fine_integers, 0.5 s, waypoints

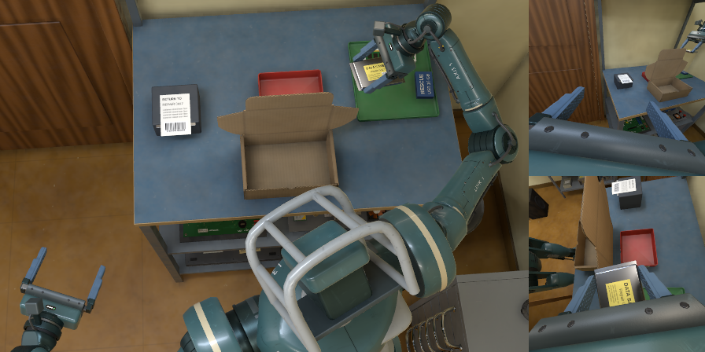R 469 -345 1121, 12 58 -81, 98 -21 0, 74. L 332 408 1166, 75 -60 -27, -65 -73 -19, 110. Base. Camera -75 190 2466, 29 -15 -94, -44 -90 1
46918,-34497,112128,-20673,-16732,-6725,7365,33170,40807,116578,20838,-9710,16905,11000,0,0,0

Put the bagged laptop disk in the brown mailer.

42680,-25511,118716,-21719,-15415,-7284,6892,33157,40822,116582,20832,-9711,16913,11000,21,-49,10
